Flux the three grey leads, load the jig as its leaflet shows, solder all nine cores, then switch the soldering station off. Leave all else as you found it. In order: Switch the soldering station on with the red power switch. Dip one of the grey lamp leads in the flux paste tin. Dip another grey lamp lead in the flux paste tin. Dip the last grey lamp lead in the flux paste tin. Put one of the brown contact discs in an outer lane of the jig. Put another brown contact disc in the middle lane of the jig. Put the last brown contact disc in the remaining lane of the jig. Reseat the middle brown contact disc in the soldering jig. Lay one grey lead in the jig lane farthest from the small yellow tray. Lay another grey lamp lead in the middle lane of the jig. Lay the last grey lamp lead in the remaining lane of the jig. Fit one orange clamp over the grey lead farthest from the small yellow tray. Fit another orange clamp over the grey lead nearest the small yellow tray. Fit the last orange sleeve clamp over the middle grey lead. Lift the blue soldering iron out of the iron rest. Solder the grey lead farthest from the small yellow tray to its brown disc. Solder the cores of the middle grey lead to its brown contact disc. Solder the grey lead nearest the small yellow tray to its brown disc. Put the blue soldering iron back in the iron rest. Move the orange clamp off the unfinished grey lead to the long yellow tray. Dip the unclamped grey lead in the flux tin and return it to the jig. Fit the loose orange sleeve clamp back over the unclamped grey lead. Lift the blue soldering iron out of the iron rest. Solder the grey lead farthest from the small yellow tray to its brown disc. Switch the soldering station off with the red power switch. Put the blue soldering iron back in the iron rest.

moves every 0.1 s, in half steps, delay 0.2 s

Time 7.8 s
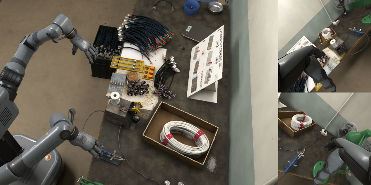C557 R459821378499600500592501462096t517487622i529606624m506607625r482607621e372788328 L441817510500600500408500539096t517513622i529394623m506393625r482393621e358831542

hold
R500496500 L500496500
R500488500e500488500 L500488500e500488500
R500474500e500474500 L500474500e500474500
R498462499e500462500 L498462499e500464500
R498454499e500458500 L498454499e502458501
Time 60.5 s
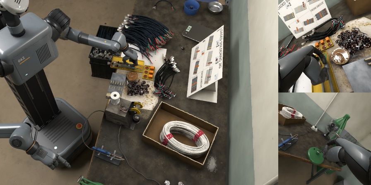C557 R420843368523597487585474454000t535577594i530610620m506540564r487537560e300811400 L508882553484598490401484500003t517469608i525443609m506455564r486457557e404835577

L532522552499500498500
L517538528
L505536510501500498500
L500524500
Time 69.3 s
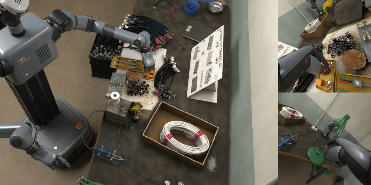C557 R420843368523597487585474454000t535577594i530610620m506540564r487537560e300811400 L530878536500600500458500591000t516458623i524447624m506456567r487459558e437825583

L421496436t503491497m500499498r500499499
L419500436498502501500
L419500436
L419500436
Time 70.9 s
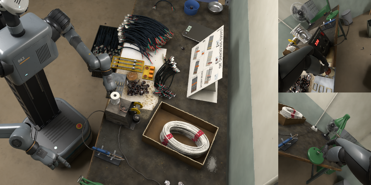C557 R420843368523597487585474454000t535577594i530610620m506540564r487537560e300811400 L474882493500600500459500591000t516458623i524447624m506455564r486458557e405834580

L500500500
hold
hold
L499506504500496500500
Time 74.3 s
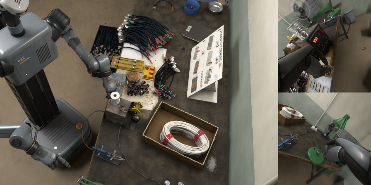C557 R420843368523597487585474454000t535577594i530610620m506540564r487537560e300811400 L474883493500600500455500589000t517463623i524442624m506455563r486458557e403834579

L576486567m500500506r500501506
L578496572m500500505r500501505e539482522
L578500572500502500500m500501504e538484518
L577500570r500500502
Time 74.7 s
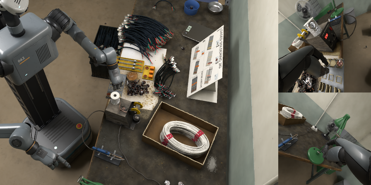C557 R420843368523597487585474454000t535577594i530610620m506540564r487537560e300811400 L485878503500600500456500590000t516465624i524442625m506455570r487459563e409830584

L579500570m500500502
L578500572m500500501
L578500572500502500500
L576502571
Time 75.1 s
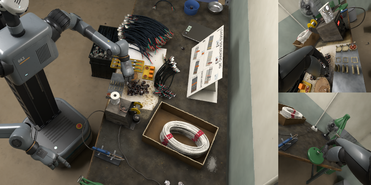C557 R420843368523597487585474454000t535577594i530610620m506540564r487537560e300811400 L504878520500600500457500590000t516465624i524442625m506456575r487460566e421826588

L576502571
L577502570501502498500
L577502570
L571504563502502501500
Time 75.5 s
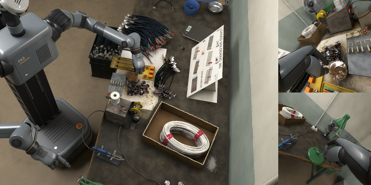C557 R420843368523597487585474454000t535577594i530610620m506540564r487537560e300811400 L519878533500600499458500591000t516465624i524442625m506456575r487460566e429823588

L552510547
L533514529
L513510512
hold
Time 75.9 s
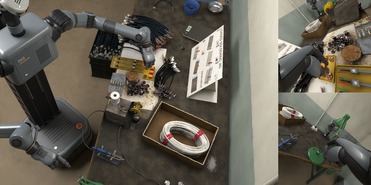C557 R420843368523597487585474454000t535577594i530610620m506540564r487537560e300811400 L534879546500600500459500591000t516465624i524442625m506456575r487460566e440821585

hold
hold
hold
L500518500500498500500
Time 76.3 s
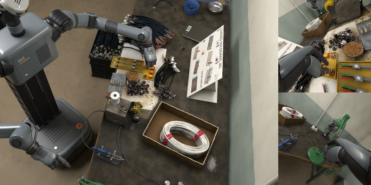C557 R420843368523597487585474454000t535577594i530610620m506540564r487537560e300811400 L536880548500600500459500591000t516465624i524442625m506456575r487460566e442821584

L500534500
L500536500
L501528498
L500516500
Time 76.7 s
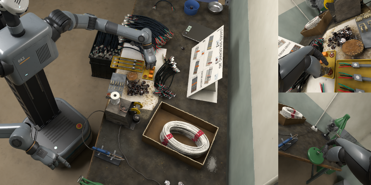C557 R420843368523597487585474454000t535577594i530610620m506540564r487537560e300811400 L536885548500600500458500591000t516465624i524442625m506456575r487460566e442822583

L500504500
hold
Lt501501500
Lt501497500i500503500
Lt500495500i499505500
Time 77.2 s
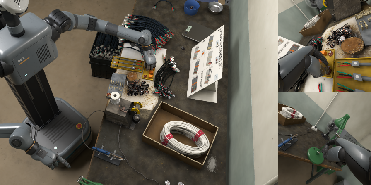C557 R420843368523597487585474454000t535577594i530610620m506540564r487537560e300811400 L536887548500600500458500591000t516465624i524442625m506456575r487460566e443823582

Lt500495500i499506500
Lt500494500i499505500
Lt501497499i500504498
Lt501495498i499507497m500500498r500500498
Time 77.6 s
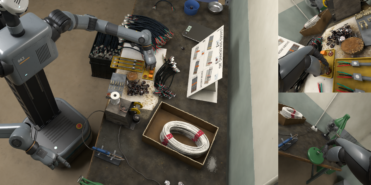C557 R420843368523597487585474454000t535577594i530610620m506540564r487537560e300811400 L536887548500600500458500591000t516461624i524446626m506456575r487460566e443823582

Lt501491496i499509495m500500497r500500497
Lt502490496m500500497
L499500502t502488497i499510496m500500497r500500497
L499482502i499511496m500500497r500500497
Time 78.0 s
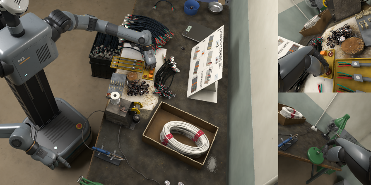C557 R420843368523597487585474454000t535577594i530610620m506540564r487537560e300811400 L536887547500600500458500591000t516460623i524449625m506456573r487459564e443823582

L497460497i499512496m500500497
L480446477m500500497r500500497
L457446456
L440464438t504490496m500500497r500499497
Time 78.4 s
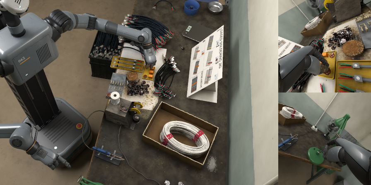C557 R420843368523597487585474454000t535577594i530610620m506540564r487537560e300811400 L535882547500600500458500591000t515458623i524449625m506456569r487459561e442822584

L430486426
L427498423m500500497r500499498
L429500424498500499500
L429500424
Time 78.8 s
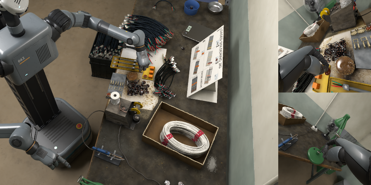C557 R420843368523597487585474454000t535577594i530610620m506540564r487537560e300811400 L520876531500600500458500591000t515459623i524449625m506456565r487458558e430822588

L427500423e461520490
L427500423
L429498424
L429500424
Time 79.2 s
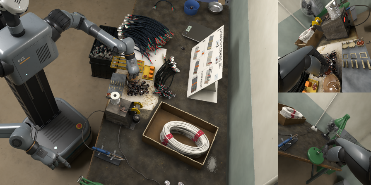C557 R420843368523597487585474454000t535577594i530610620m506540564r487537560e300810400 L504876515500600500458500591000t515459623i524449625m506456564r487458557e422826587

L429500424
L429506424
L434512430
L453524448500502500500
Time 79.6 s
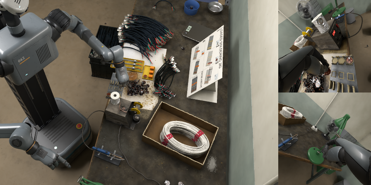C557 R420843368523597487585474454000t535577594i530610620m506540564r487537560e300811400 L488876499500600500458500591000t515459623i524449625m506456564r487458557e416830584

L473530471
L489524488
hold
hold
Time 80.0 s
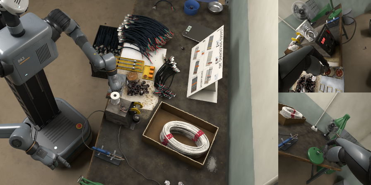C557 R420843368523597487585474454000t535577594i530610620m506540564r487537560e300811400 L481881492500600500459500591000t515459623i524449625m506456564r487458557e414833580

Lt505490497i499512495m500499499r500499499
hold
hold
L498504499500492500500
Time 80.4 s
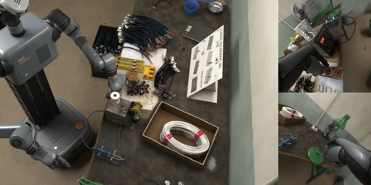C557 R420843368523597487585474454000t535577594i530610620m506540564r487537560e300811400 L481881491500600500459500591000t516459623i524449625m506455563r486457556e413834580

L498508499500484500500
L496514499500486500500
L498520499
L498520499500498500500
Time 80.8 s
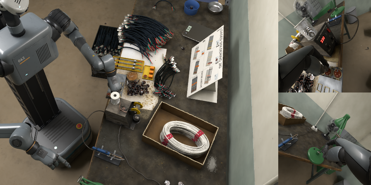C557 R420843368523597487585474454000t535577594i530610620m506540564r487537560e300811400 L481883491500600500452500588000t516460623i524450625m506455563r486457556e410835578

L500516500
L499510498t504492497i499507497
Lt504493498m500500501r500500501
L499506498t504492498
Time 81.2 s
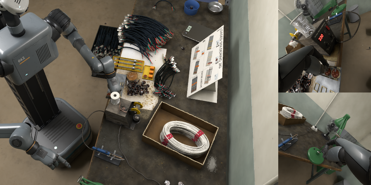C557 R420843368523597487585474454000t535577594i530610620m506540564r487537560e300810400 L481886491500600500451500587000t516459623i524449625m506455563r486457556e409835577

Lt505491498i499509497
L498506499t505490497i499510496
Lt505489496i499512495m500500499
hold
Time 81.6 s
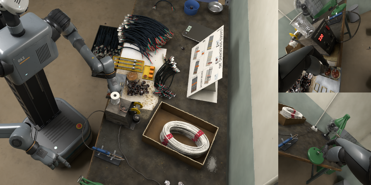C557 R420843368523597487585474454000t535577594i530610620m506540564r487537560e300811400 L481886491500600500451500587000t516459624i524449625m506455564r486457557e410836577

Lr500500499
L500500500
hold
hold
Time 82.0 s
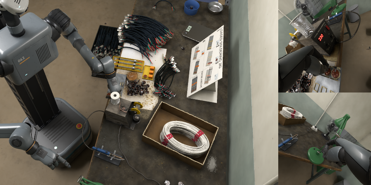C557 R420843368523597487585474454000t535577594i530610620m506540564r487537560e300811400 L481886491500600500451500587000t516459623i524449625m506455563r486457556e410836577

hold
hold
Lt503493498i499507497
Lt501498500i500502500
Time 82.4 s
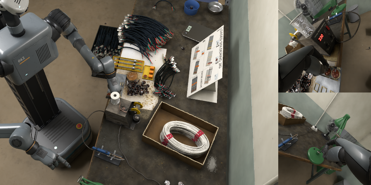C557 R420843368523597487585474454000t535577594i530610620m506540564r487537560e300811400 L481886491500600500451500587000t516459623i524449625m506455563r486457556e410836577

Lt500501500i500499500
Lt500502500i500499500
Lt500502500i500498500
Lt501503500i500498500
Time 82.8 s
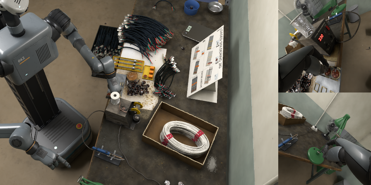C557 R420843368523597487585474454000t535577594i530610620m506540564r487537560e300811400 L481886491500600500451500587000t515460623i524447625m506455563r486457556e410836577

Lt501506500i500494499m500501503r500501503
Lt502507500m500501507r500502506
Lt502506500i500497500m500502507r500503507
Lt502505501m500500507r500501506
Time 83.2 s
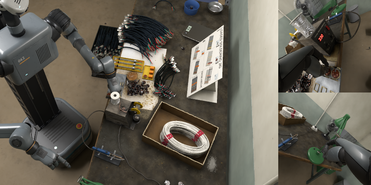C557 R420843368523597487585474454000t535577594i530610620m506540564r487537560e300811400 L481886491500600500451500587000t515463623i524444625m506456565r487458558e410836577

L500496500t501504501m500500505r500500504
L500484500t501503501r500500503
L506470506t500499500r500500502
L530464526t499497500m500500501
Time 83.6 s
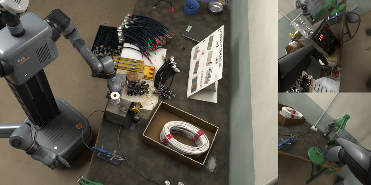C557 R420843368523597487585474454000t535577594i530610620m506540564r487537560e300811400 L481884491500600500451500587003t518469624i524442625m506457574r487460565e410835578

L554466544500502500500t499496500
L569480555500504500500
L576494559500504500500
L577500561500504500500
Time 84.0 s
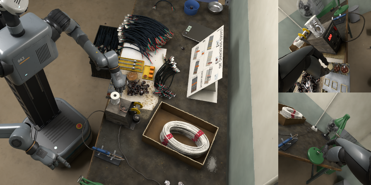C557 R420843368523597487585474454000t535577594i530610620m506540564r487537560e300811400 L491878499500600500452500588000t517466624i524442625m506457575r487460566e416832582

L577500561500504500500e543482511
L577500561500504500500e542484507
L577500561500504500500e545484503
L577502561500504500500
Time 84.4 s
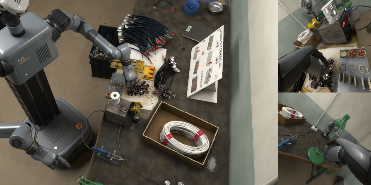C557 R420843368523597487585474454000t535577594i530610620m506540564r487537560e300810400 L508878512500600500455500589000t517465624i524442625m506457575r487460566e426828585

L576502561500504500500
L574502558501504498500
L569504555501504498500
L552510541
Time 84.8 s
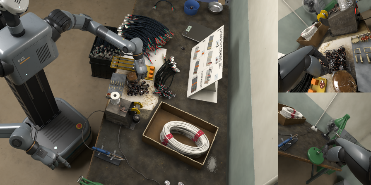C557 R420843368523597487585474454000t535577594i530610620m506540564r487537560e300810400 L524878524500600499458501591000t517465624i524442625m506457575r487460566e436824584

L532512526
L513508512
hold
L500500500
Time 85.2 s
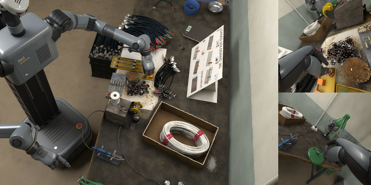C557 R420843368523597487585474454000t535577594i530610620m506540564r487537560e300810400 L532880531500600499459501591000t517465624i524442625m506457575r487460566e441823583

hold
hold
L500512508500502500500
L500524515
L498526508
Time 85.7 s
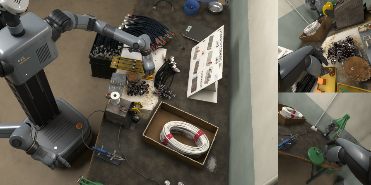C557 R420843368523597487585474454000t535577594i530610620m506540564r487537560e300810400 L533880531500600500459501591000t517465624i524442625m506457575r487460566e441823582

L497520495
L499514498502500501500
L499508504
L501504509
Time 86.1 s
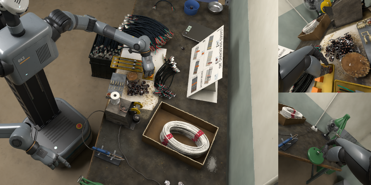C557 R420843368523597487585474454000t535577594i530610620m506540564r487537560e300810400 L532885532500600500460501591000t517465624i524442625m506457575r487460566e441824581

L503502511
L502506507
L499512502
hold
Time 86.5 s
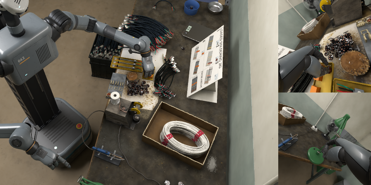C557 R420843368523597487585474454000t535577594i530610620m506540564r487537560e300810400 L533886534500600500460500591000t517465624i524442625m506457575r487460566e442824581

hold
L496502499t500499500i500501500
L496502501t500495500i499505500
L496502501
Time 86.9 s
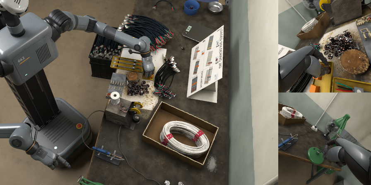C557 R420843368523597487585474454000t535577594i530610620m506540564r487537560e300810400 L533887534500600500460500591000t517465624i524442625m506457575r487460566e441824581

Lt500495500
Lt501498499i500504498
Lt501495498i499507497m500500499r500500499
Lt501492497i499510496m500500497r500500497
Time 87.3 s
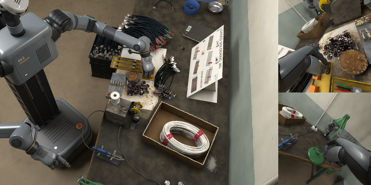C557 R420843368523597487585474454000t535577594i530610620m506540564r487537560e300811400 L532887533500600500460500591000t516460624i524445625m506457575r487460566e441824581

Lt501491497i499510496
Lm500500497r500500497
L500498500t502495499i500506498m500500497r500500497
L500478500t502498499i500503499m500500497r500500497
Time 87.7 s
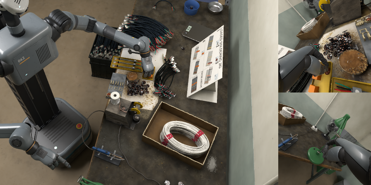C557 R420843368523597487585474454000t535577594i530610620m506540564r487537560e300811400 L532887534500600500460500591000t516459623i524447624m506457572r487460564e441824581

L495454494m500500497r500500497
L473444473r500499498
L449448447t501497499m500499498
L434468430t501496499
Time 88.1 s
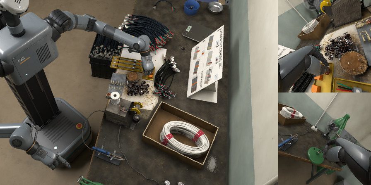C557 R420843368523597487585474454000t535577594i530610620m506540564r487537560e300810400 L531883533500600500460500591000t516460623i524447625m506457569r487460560e440823583

L426488421t501495498i500505498
L425500418t501494498i499506498m500500499r500499499
L424500420t501493498i499507497m500500498r500499498
L422500420t502492498
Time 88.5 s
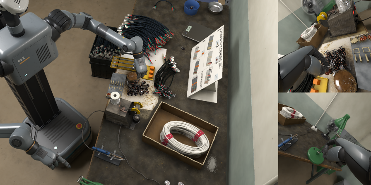C557 R420843368523597487585474454000t535577594i530610620m506540564r487537560e300810400 L516876517500600501460500591000t516460623i524448624m506456567r487459559e431825586

L423500418t502491497i499508496m500500498e470528482
L423504418i499508497r500499499e472530475
L427510423e475528473
L446522444
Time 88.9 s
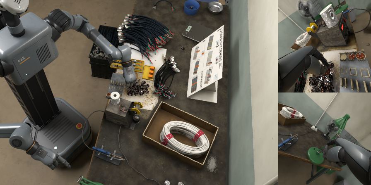C557 R420843368523597487585474454000t535577594i530610620m506540564r487537560e300811400 L499876500500600500460500591000t516459623i524448624m506456564r487458557e425830583

L468532467
L488524486t503494498i499507497m500499499
L497510497t503497499i500504498
Lt503498500i500503499m500500501r500501501
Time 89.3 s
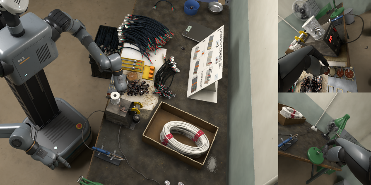C557 R420843368523597487585474454000t535577594i530610620m506540564r487537560e300810400 L489880490500600501460499591000t515458622i524448624m506456564r486457557e422833579

Lm500501503r500501502
L500500500
Lt501497499m500500502r500501502
hold
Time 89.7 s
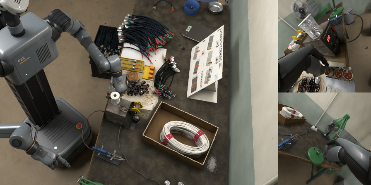C557 R420843368523597487585474454000t535577594i530610620m506540564r487537560e300810400 L489881490500600500460500592000t517460623i524447625m506455565r487458558e422834579

hold
L498504501500494500500
L497510503500488500500
L495516503500490500500
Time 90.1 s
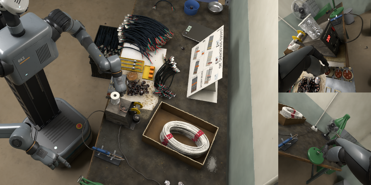C557 R420843368523597487585474454000t535577594i530610620m506540564r487537560e300810400 L489881490500600500459500591000t517460623i524447625m506455567r487459560e421834579

L498520501
L500520500
L502514499
L499508498t501496499m500501501
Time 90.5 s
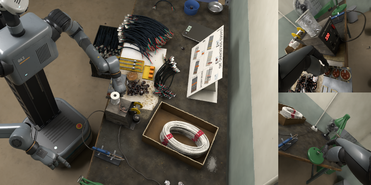C557 R420843368523597487585474454000t535577594i530610620m506540564r487537560e300810400 L488885490500600500454500589000t517460623i524447625m506455567r487459560e419835578

L499504498t501496499i499506498
Lt501495498i499506497m500500499r500499499
L500502500t502494498i500507497m500499498r500499498
Lt502492498i499507497m500500497
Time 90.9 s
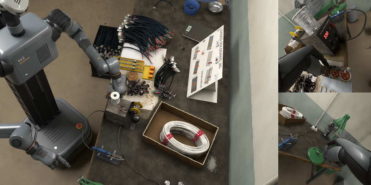C557 R420843368523597487585474454000t535577594i530610620m506540564r487537560e300810400 L488886490500600500454500589000t516459623i524448625m506456567r487459560e419835577

Lt502491497i499508497m500499498r500499498
hold
Lt502494498i499508497m500499499
Lt502498499i499505498
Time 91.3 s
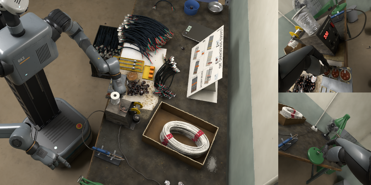C557 R420843368523597487585474454000t535577594i530610620m506540564r487537560e300810400 L488886490500600500454500589000t516458623i524448624m506456565r486457558e419835577

Lt502499500i499504499m500501501r500501501
Lt503497499i500505498m500501502r500501502
Lt502497499i500504498
Lt502495499i500505498
